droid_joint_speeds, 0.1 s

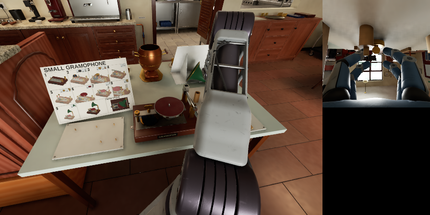R joints 57 59 83 -27 89 69, 471 -459 43, -75 33 -57, -40 -92 -1, 31, tips 19 -24 147, 18 23 147, -18 24 146, -18 -23 146. Torso joints 339. Base. Head -41 42. Camera 298 136 569, 56 -48 -67, -65 -76 0

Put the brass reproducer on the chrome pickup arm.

[0.00, 0.00, 0.00, 0.00, 0.00, 0.00, 0.75, 0.000, 0.000, 0.000, 0.000, 0.000, 0.000, 0.000, 0.000, 0.000, 0.000, 0.000, 0.000, 0.000, 0.000, 0.000, 0.00, 0.00, 0.00]
